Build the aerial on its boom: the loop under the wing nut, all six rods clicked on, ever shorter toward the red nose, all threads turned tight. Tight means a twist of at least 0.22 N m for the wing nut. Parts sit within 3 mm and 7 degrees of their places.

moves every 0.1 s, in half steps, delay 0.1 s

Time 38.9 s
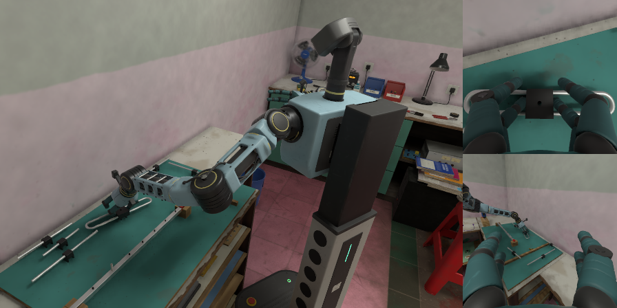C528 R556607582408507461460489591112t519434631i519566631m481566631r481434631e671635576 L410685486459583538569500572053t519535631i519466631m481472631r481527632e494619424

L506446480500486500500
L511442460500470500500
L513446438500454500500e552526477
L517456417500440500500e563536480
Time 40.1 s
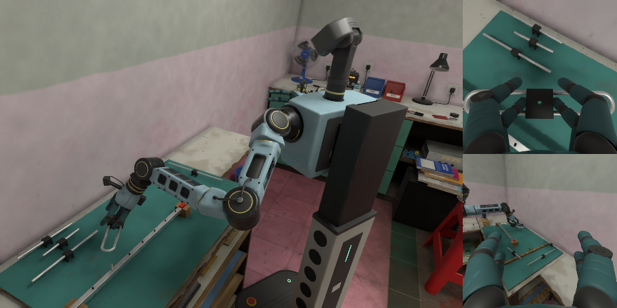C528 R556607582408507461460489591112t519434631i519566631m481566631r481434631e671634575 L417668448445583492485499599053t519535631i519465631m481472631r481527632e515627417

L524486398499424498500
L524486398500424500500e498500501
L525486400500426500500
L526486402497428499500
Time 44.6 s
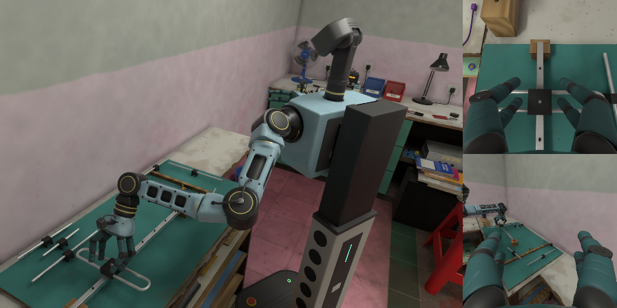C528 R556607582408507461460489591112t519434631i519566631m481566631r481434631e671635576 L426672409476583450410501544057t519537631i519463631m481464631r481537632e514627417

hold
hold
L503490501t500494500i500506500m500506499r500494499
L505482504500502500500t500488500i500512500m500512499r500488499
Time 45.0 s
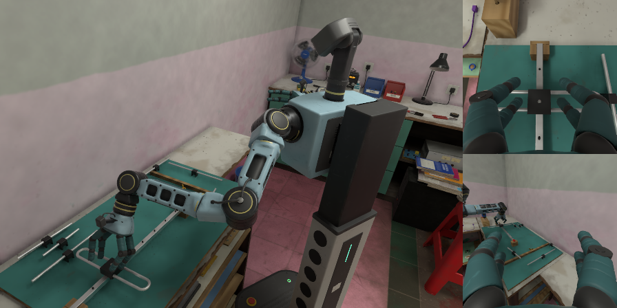C528 R556607582408507461460489591112t519434631i519566631m481566631r481434631e671635576 L426671409476583450410501544057t519536631i519463631m481464631r481537632e513626417

L511476526500514500500t500488500i500512500m500512500
L518476552500528500500t500488500i500512500m500512500r500488500
L528486588500546500500t500488500i500512500m500512500r500488500
L536498616500560500500t500499500i500503500m500503500r500497500
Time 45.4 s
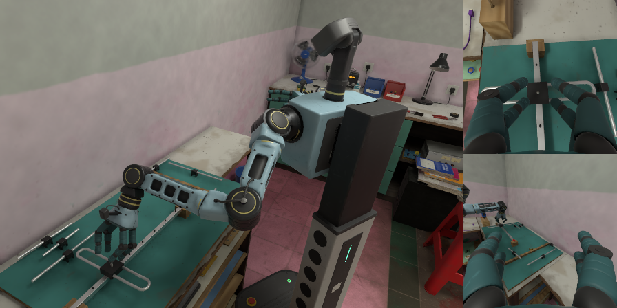C528 R556607582408507461460489591112t519434631i519566631m481566631r481434631e671635576 L428667414471583453415501553030t519522631i519476631m481476631r481524631e515626416

L542508634501568502500t500491497i500514496m500513496r500487496
L546512643503572501500t500497500i500505500m500504500r500496500
L547514645502574499500t500490497i500514496m500513496r500487496e536514501
L546514648502576499500t500482492i500525487m500525487r500474487e528518507
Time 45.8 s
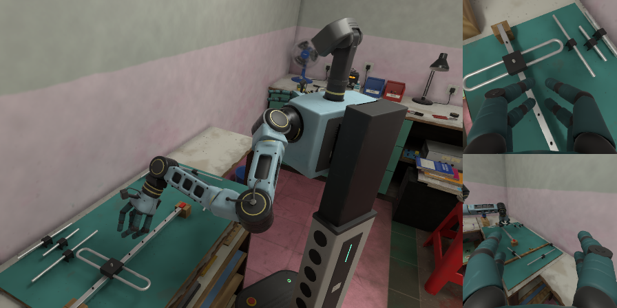C528 R556607582408507461460489591112t519434631i519566631m481566631r481434631e671635576 L434668438454583467443501582012t519515630i519486630m481486630r481515630e522625414

L546512648502576499500t500497499i500505498m500505498r500495498e518514506
L549512648502576499500t500506503i500491504m500492504r500508504e511518510
L549512648502576499500e498514508
L549512648504578500500e484506508
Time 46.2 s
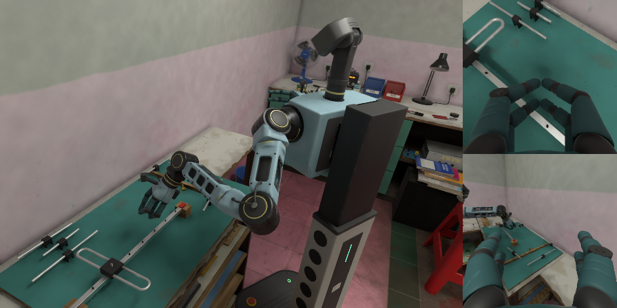C528 R556607582408507461460489591112t519434631i519566631m481566631r481434631e671634575 L442671464445583490485502599005t519512629i519491629m481490629r481510629e526628415

L549512648504578500500
L549514648503578498500
L551514647502576499500
L550514646502576499500
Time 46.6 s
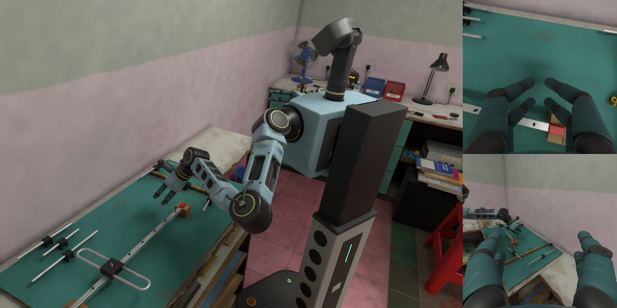C528 R556607582408507461460489591112t519434631i519566631m481566631r481434631e671635576 L450673491447583516530501595014t519515631i519485631m481485631r481515631e520628416

L551514645502576499500
L551516640503574498500
L546518629503570498500
L540520611503562498500
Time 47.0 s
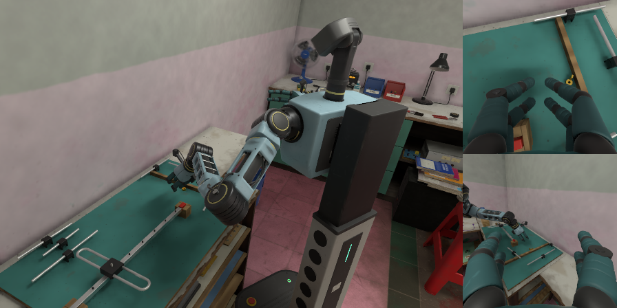C528 R556607582408507461460489591112t519434631i519566631m481566631r481434631e671635576 L458676516459583537568501573014t519515631i519485631m481485631r481515631e504626422

L532524583502548499500
L523526556502532499500
L513526529502518499500
L506522513
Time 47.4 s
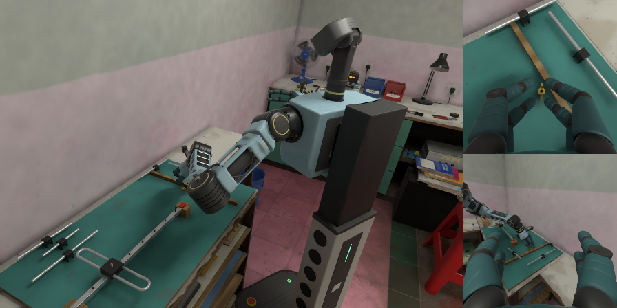C528 R556607582408507461460489591112t519434631i519566631m481566631r481434631e671635576 L463680531470583546585501553014t519515631i519485631m481485631r481515631e492624430

L502516503502504499500
L501510502
hold
L502502499
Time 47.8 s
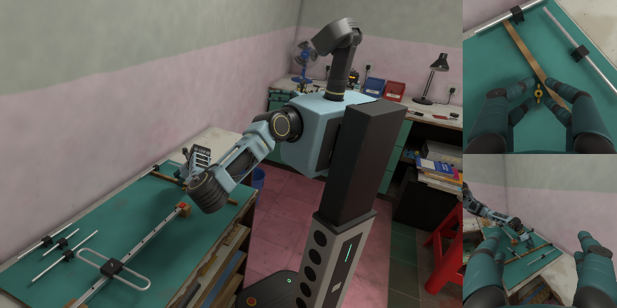C528 R556607582408507461460489591112t519434631i519566631m481566631r481434631e671635575 L464683532472583548586500551014t519515631i519485631m481485631r481515631e491625431

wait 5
L499500498
hold
hold
hold
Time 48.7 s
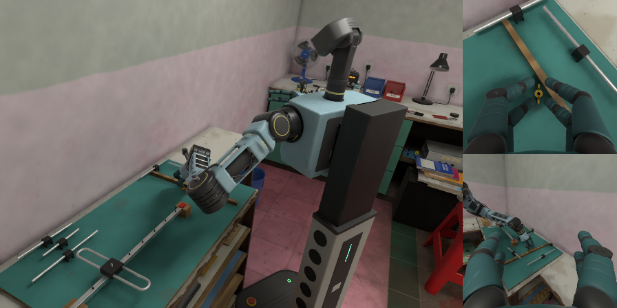C528 R556607582408507461460489591112t519434631i519566631m481566631r481434631e671635575 L464683532472583548586500551014t519515631i519485631m481485631r481515631e491625431

L499504498
L496508498
L496516498
L499520498
L502518499
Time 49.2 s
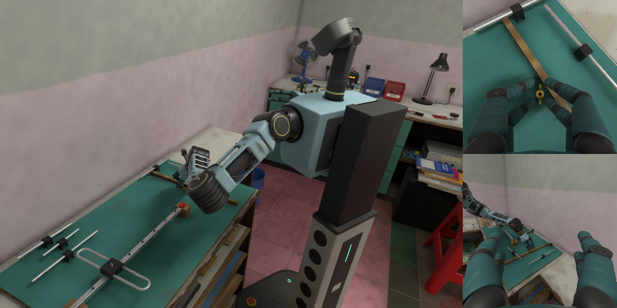C528 R556607582408507461460489591112t519434631i519566631m481566631r481434631e671635575 L463685532472583548586500551014t519515631i519485631m481485631r481515631e491625431

L502512499
hold
hold
hold
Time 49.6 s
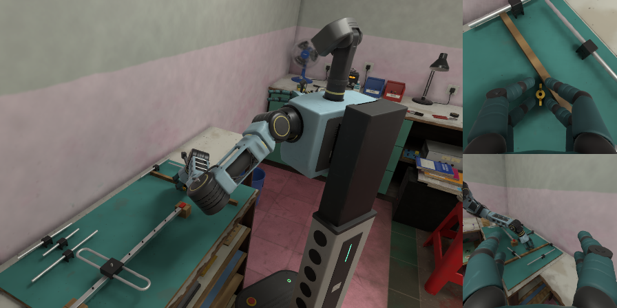C528 R556607582408507461460489591112t519434631i519566631m481566631r481434631e671635575 L463688532472583548586500551014t519515631i519485631m481485631r481515631e492627432

Lm500509499r500491499
Lm500515494r500485494
hold
Lm500511494r500489494
Lm500516492r500484492
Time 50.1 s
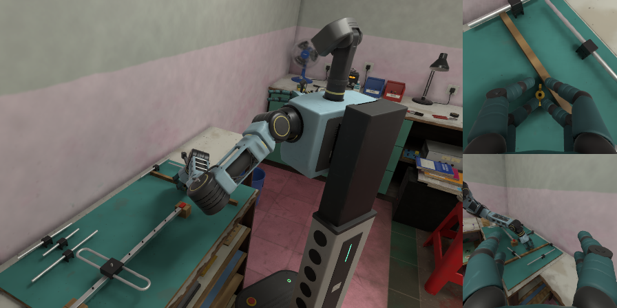C528 R556607582408507461460489591112t519434631i519566631m481566631r481434631e671635575 L463688532472583548586500551014t519515631i519485631m481492629r481508629e492627432

Lm500516492r500484492
hold
hold
Lm500515492
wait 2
L501492497
L501480497
L498460489501498502500
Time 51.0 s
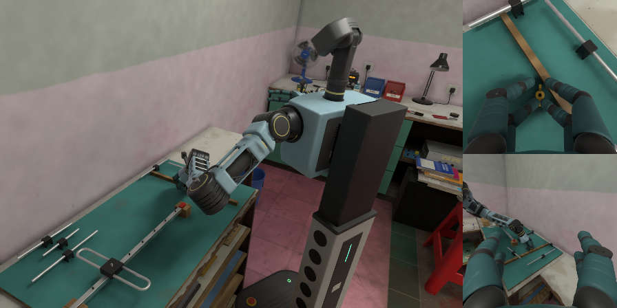C528 R556607582408507461460489591112t519434631i519566631m481566631r481434631e671635575 L463687532472583548586500551014t519515631i519485631m481493629r481508629e492626432

L494444478501492502500
L485436448500478500500e526478458
L476438416500466500500e557490444
L465448383500452500500e590502433
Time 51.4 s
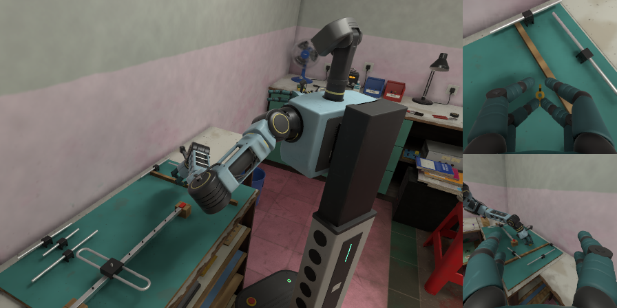C528 R556607582408507461460489591112t519434631i519566631m481566631r481434631e671635575 L461678526468583546582500557014t519515631i519485631m481493629r481508629e493623428

L456460360498444501500e619520438
L452472346498438501500e639540459
L452482342498436501500e641546477
R502500499 L453488339498436501500e626544495
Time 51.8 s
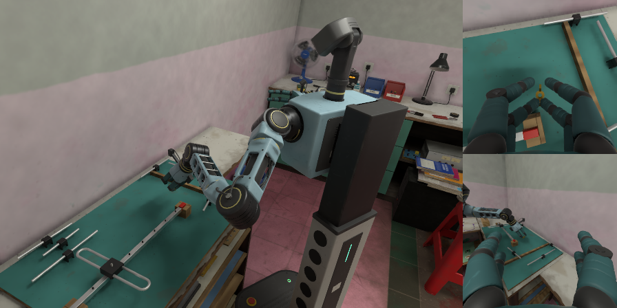C528 R556607582408507461460489591112t519434631i519566631m481566631r481434631e671634575 L454671503456583534560499580014t519515631i519485631m481493629r481508629e512625417

L454490341498436501500e608542511
L454490341496436500500e583530512
L454492341497436499500
L455492340497434499500
